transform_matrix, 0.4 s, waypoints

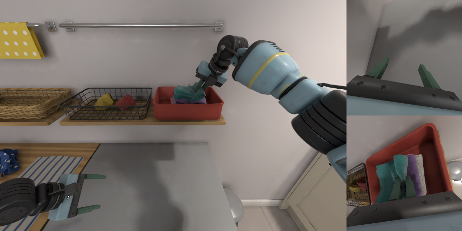R 710 -111 419, 45 36 -82, 1 -92 -40, 10. L 418 263 150, 52 -48 -71, -81 0 -58, 80. Base. Head 0 30. Camera 143 0 616, 87 0 -50, 0 -100 0
right matrix: 0.892 0.013 0.453 0.710 -0.170 -0.917 0.361 -0.111 0.420 -0.399 -0.815 0.419; gripper: 0.010
left matrix: -0.274 -0.812 0.515 0.418 -0.880 -0.005 -0.475 0.263 0.388 -0.584 -0.713 0.150; gripper: 0.080
base: 0.000 0.000 0.000
head: 0.000 0.522

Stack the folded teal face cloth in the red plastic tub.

right matrix: 0.891 0.013 0.453 0.710 -0.170 -0.917 0.362 -0.112 0.420 -0.400 -0.815 0.418; gripper: 0.020
left matrix: -0.274 -0.812 0.515 0.418 -0.880 -0.005 -0.475 0.262 0.388 -0.584 -0.713 0.150
